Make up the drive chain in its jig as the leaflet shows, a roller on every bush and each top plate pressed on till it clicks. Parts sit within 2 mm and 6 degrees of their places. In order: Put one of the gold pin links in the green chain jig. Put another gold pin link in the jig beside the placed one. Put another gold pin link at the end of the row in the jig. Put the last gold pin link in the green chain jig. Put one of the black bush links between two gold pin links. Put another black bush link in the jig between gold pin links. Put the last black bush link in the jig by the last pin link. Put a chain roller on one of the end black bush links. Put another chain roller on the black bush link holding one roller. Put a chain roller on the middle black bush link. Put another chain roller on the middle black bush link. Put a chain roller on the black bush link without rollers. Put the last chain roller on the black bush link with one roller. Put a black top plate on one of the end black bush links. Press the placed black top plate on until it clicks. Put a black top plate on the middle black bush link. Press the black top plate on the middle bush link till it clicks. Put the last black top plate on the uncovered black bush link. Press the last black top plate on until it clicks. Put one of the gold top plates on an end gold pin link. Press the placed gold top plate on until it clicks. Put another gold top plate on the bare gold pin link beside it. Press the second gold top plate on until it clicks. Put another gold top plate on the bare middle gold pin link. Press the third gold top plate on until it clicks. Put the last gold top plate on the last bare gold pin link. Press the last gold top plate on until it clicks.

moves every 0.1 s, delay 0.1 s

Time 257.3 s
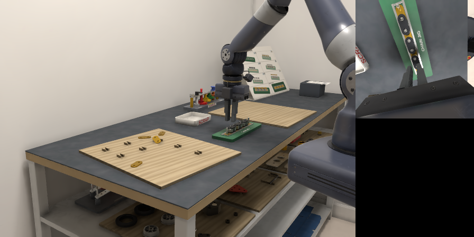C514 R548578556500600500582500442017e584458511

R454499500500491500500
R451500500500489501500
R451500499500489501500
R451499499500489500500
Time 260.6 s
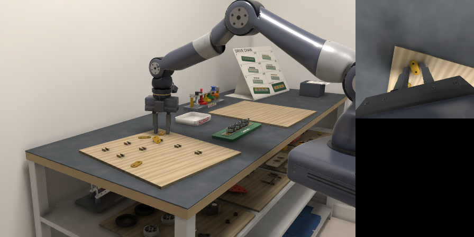C514 R489590554500600500598500481032e550492513

hold
R501499500500500500468
hold
hold
hold
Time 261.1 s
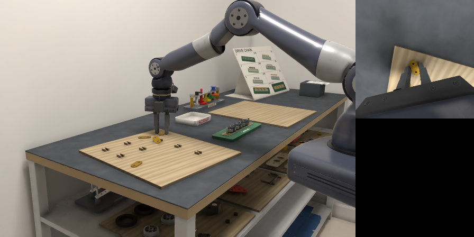C514 R488590554500600500598500481019e550492513

hold
hold
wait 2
R501492500
R502483500
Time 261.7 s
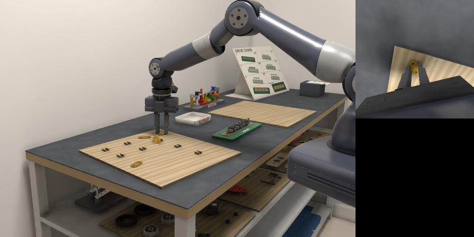C514 R488590554500600500598500481019e550492513

R509473502500501500500
R518469505500502500500
R534474510500505500500
R547484514500507500500
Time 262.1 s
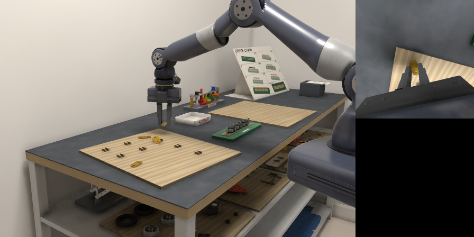C514 R492580555500600500598500480019e554484512

R553492516500508500500
R554497516500509500500
R555499516500509500500
R554499516500509500500
